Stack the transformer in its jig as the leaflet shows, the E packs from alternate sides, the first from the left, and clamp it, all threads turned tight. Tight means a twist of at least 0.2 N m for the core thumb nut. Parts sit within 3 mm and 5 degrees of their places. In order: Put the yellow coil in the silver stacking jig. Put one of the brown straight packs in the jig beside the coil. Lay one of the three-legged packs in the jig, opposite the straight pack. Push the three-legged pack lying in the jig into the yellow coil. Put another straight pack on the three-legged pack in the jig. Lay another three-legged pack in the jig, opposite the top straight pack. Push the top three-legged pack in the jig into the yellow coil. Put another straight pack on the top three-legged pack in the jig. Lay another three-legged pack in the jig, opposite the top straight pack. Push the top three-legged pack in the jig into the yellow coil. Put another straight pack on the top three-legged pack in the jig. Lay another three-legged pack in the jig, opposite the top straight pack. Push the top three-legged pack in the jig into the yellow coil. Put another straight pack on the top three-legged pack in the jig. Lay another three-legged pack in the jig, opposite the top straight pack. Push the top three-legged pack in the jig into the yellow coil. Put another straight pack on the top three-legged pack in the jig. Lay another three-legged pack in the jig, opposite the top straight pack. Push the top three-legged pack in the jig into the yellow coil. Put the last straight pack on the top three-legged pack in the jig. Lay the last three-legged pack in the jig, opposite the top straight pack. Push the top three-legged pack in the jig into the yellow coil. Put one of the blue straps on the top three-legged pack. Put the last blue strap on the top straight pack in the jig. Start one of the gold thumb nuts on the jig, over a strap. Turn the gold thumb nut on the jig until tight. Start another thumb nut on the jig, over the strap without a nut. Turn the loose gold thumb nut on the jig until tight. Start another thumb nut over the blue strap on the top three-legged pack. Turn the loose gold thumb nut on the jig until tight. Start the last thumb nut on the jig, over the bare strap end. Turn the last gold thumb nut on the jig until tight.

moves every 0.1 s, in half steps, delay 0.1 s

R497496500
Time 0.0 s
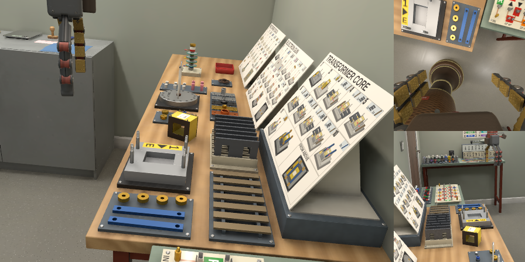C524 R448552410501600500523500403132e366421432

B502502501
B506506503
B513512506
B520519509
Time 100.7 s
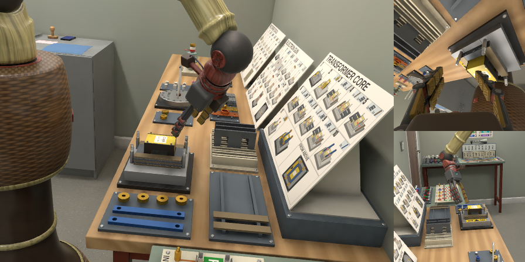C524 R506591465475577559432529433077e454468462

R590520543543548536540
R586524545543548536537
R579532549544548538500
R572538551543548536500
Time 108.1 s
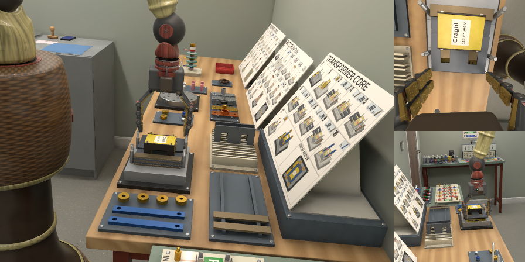C524 R487606485500600499400500493110e443442494

R498520509
R497514476
R497502455
R497496455
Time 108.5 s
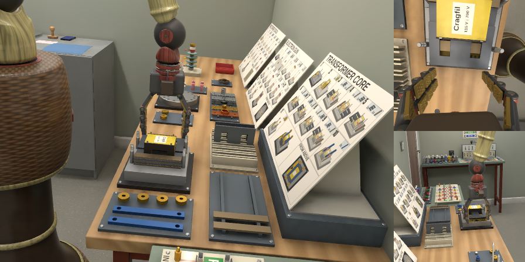C524 R487609487500600500400500493099e445444494

R495496469
R496496483
R498496493
hold
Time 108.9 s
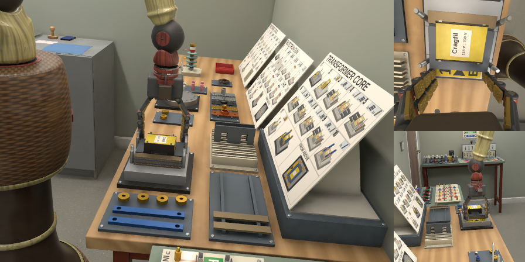C524 R487609480501600500400501493099e445445490

hold
hold
hold
R497498497
hold
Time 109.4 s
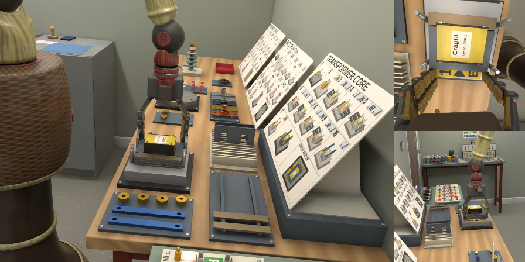C524 R487609479501600500400501493099e445445490

hold
hold
R496462507
R499430510500496500490
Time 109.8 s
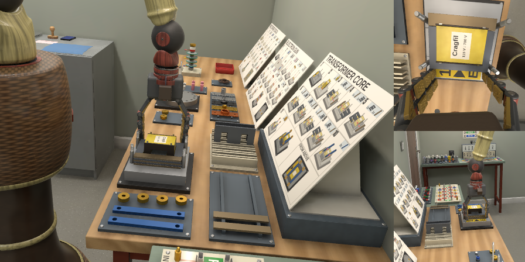C524 R487609479500600500400500493099e445445489

R512418486498482499460
R524436457500468500460
R540464426502456501460
R548488410499448502460
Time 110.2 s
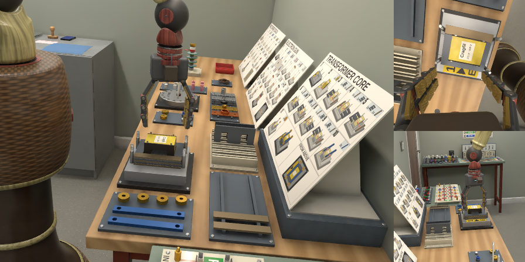C524 R490595474501600500403501477095e436437490

R550504405499446502460
R550506405498446499460
R548506407498446499460
R547510408498446499460
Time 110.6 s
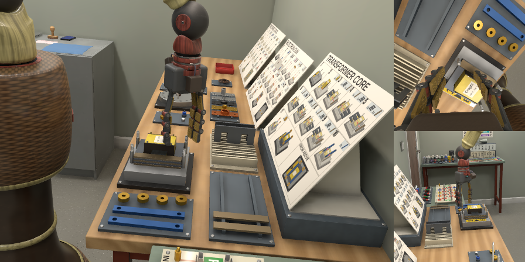C524 R501596454500600500419500442061e441443480

R547514408498446499467
R547518408498446499500
R547520408498446499500
R546524410498446499500
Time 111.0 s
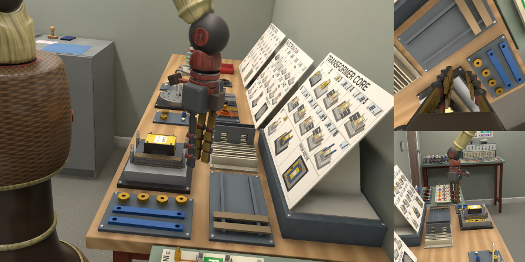C524 R511600434500600500447500415025e446452469

R546528413497446497500
R543532416497446497500
R533538434498454499500
R523536454498464499500
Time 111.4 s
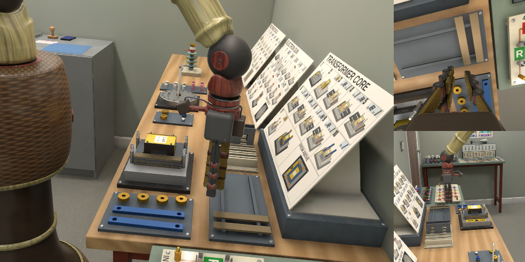C524 R520607416500600500483500401023e452466459

R510522479497480497500
R501504496
hold
R497494503
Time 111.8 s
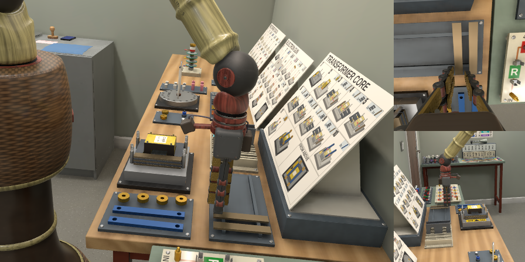C524 R523611411501600499496499400023e454473455

R497496500500500500500
hold
R500504500
R499516502
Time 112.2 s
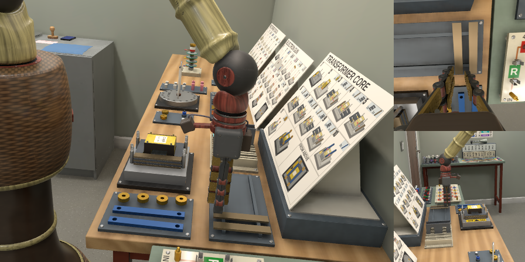C524 R523611411501600499496499400023e454473455

R499524502
R497522500
R497514500
hold
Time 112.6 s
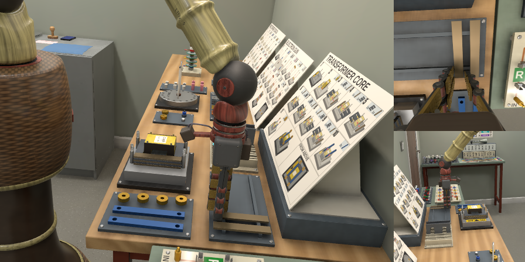C524 R523616411501600499496499400023e456477454

hold
hold
R499496502501500498477
hold
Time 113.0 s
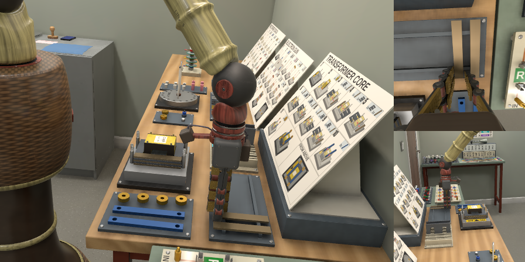C524 R523617411501600499496499400023e456477454

R497496500500500500500
hold
hold
R499496502
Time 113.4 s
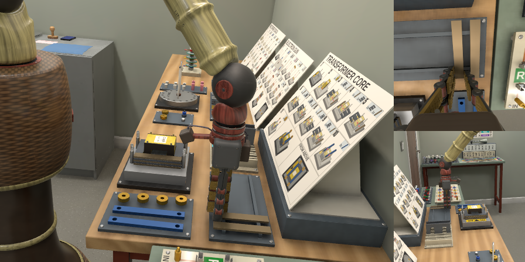C524 R523617411501600500496500400020e456477454

hold
hold
hold
hold
R487468512
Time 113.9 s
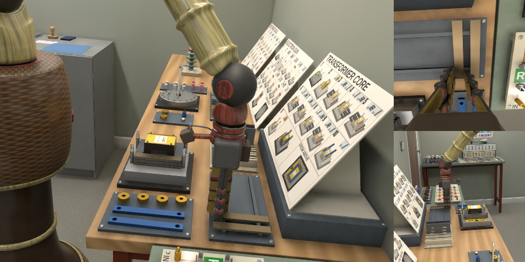C524 R523617411501600500496500400019e456477454

R477442527
R460428550
R437440573
R431452583
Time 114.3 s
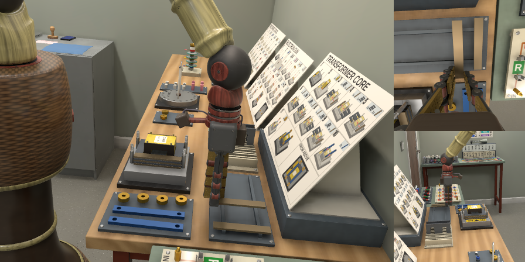C524 R519608416501600499496499400019e452467458

R430458585
R429464586
R427466588
R427470588
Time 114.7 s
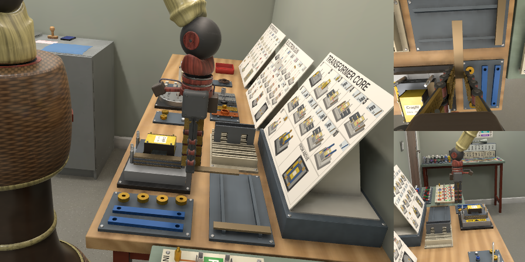C524 R505600434502600499496499400019e443451468

R427472588
R427476588
R426478589
R426484589
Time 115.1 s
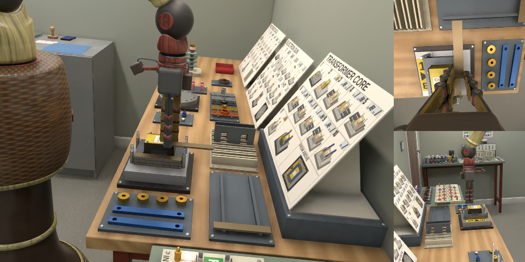C524 R491595453502600499496499400019e435439478

R429490586
R442504571
R456516552
R477514527
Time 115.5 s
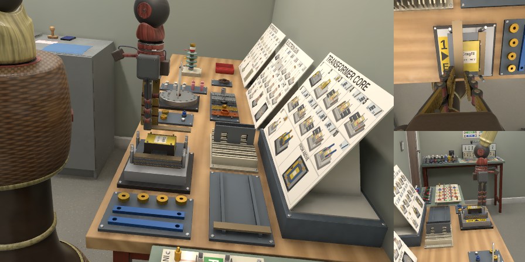C524 R477593470501600499496499400019e428433488

hold
hold
hold
R496510502
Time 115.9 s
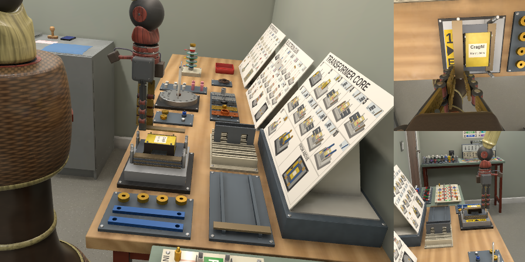C524 R474596473501600500496500400019e428433489

R497524500
R498536499
R500534497
R496526499
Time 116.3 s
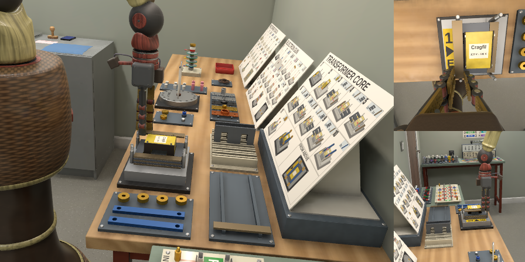C524 R474600473501600500496500400019e432436487

R496514499498500499510
R496504499498500499507
hold
hold
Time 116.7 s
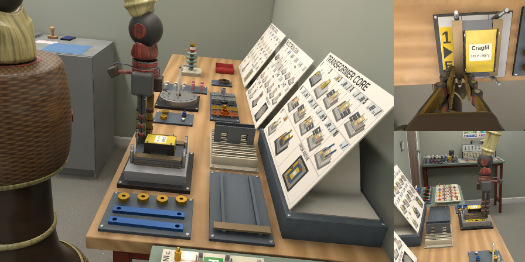C524 R474605473501600499496499400019e435439486

hold
hold
hold
hold
R499456502499498502540
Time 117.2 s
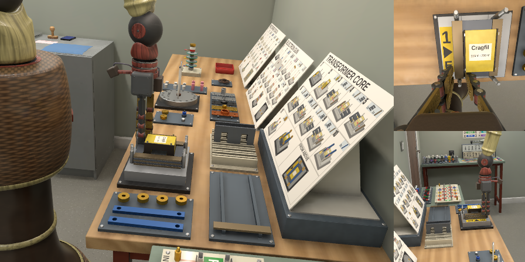C524 R474605473501600499496499400026e435439486

R505420507496494505540
R530422523484478518540
R553456540470464532540
R579482549462456538540
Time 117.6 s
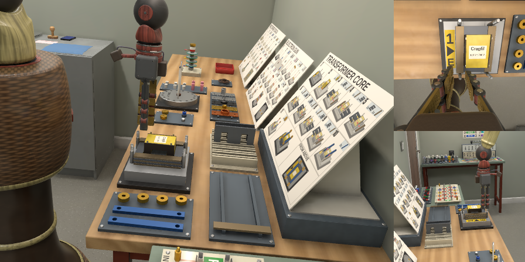C524 R476594475496600495503495400026e430434492

R586496553460454540540
R582502552460454540540
R576504552462454538540
R575506554462454538540
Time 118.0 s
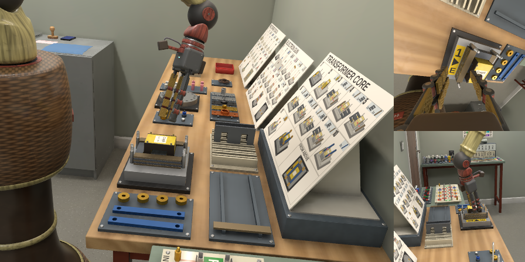C524 R494592485475590465538476411054e448446509

R578508554462454538540
R581512553462454538540
R582516552462454538540
R580518551462454538540
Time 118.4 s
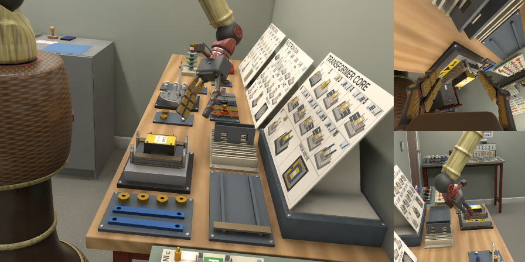C524 R510594495468568434571471436089e464468527

R580520548462452538533
R580524548462452538500
R579530544462454538500
R567536529464458533500
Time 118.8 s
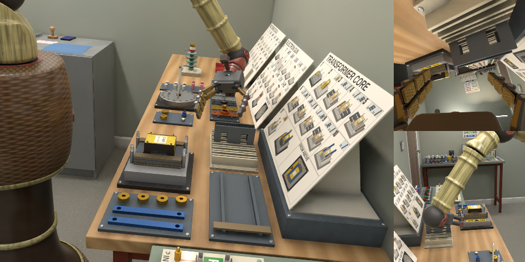C524 R528599506478540411594483469124e472496543

R551540515471462528500
R529526503483476517500
R508508499492490506500
hold
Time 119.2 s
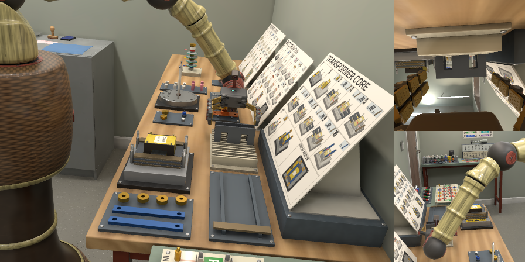C524 R539607510494519402600500494131e473518550

hold
hold
hold
R500498497
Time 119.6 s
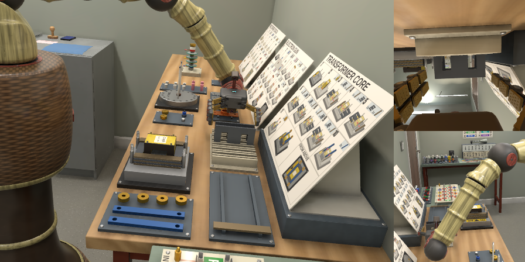C524 R539606510495518402600500495131e473519550

R500500494
hold
hold
hold
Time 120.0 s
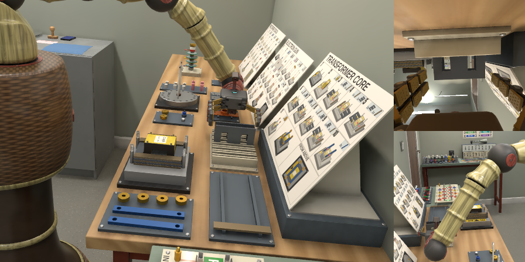C524 R540607509495518402600500495131e473519550

R497496485
R497498473
R496500468
R498502472
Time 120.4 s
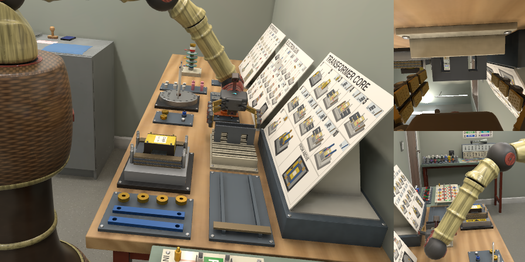C524 R539607506495518402600500495131e474519548

hold
hold
hold
R498496499500498500479
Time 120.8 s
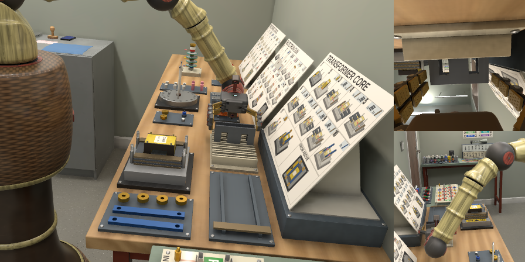C524 R539608504495518402600500495131e474518547

R497496497
R497496497
hold
hold
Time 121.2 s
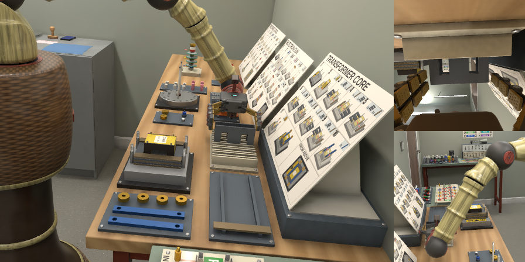C524 R539608503496518402600500496129e474518547

hold
hold
hold
hold
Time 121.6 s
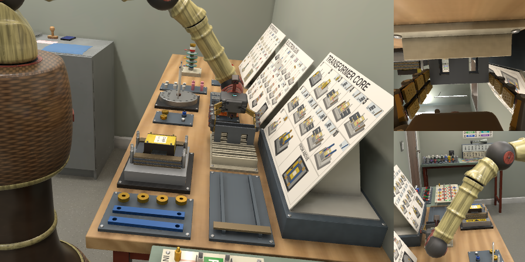C524 R539608503496518402600500496119e474518547

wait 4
R498494499
hold
hold
R496466499
R495434496503500500500
R490408484517502499500
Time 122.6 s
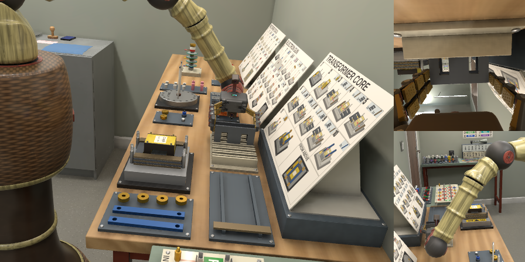C524 R539606503496518402600501496119e474516547

R479404466533502499500
R467414443541502498500
R454434424545502499500
R446456409545502499500
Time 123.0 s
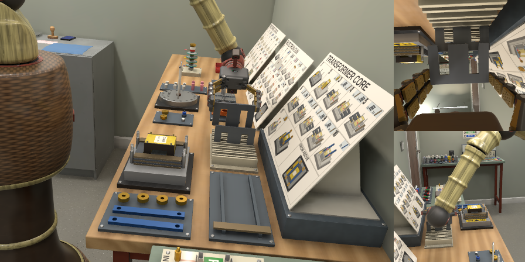C524 R536588497497536407600500497119e469485540

R442468405545502499500
R440480404545502499500
R440486404545502499500
R437492404545502499500
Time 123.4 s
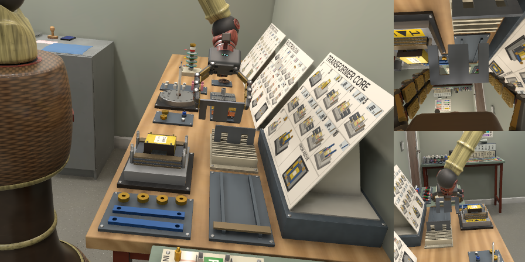C524 R524582478498564423600499497119e457457521

R436498406545502499500
R435504407545500499500
R436510408545500499500
R435516410544500501500
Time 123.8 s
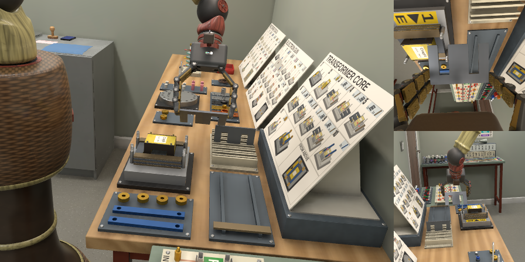C524 R511582458499585448600499496119e445442501

R435522413544500501500
R434532417545500499500
R436538421545500499500
R437554435545500499500
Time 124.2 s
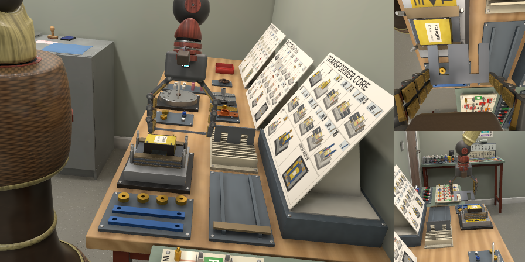C524 R498588440500598478600499496119e436439480

R443566453544500498500
R458574485539500497500
R477564512531498498500
R489538519518498497500
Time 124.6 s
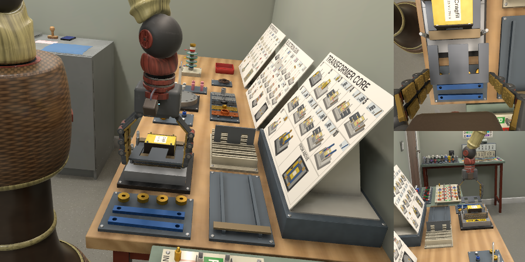C524 R486602429501600509600499495119e436448460

R495510512507500498500
hold
hold
hold
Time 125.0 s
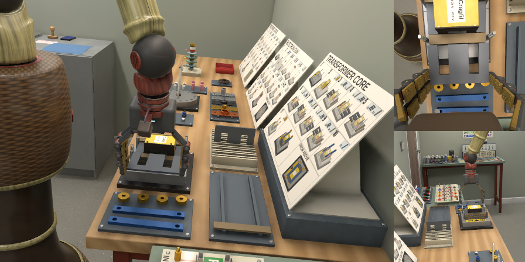C524 R485607431502599517600498495119e437452456

hold
R499496502
R497496503
hold
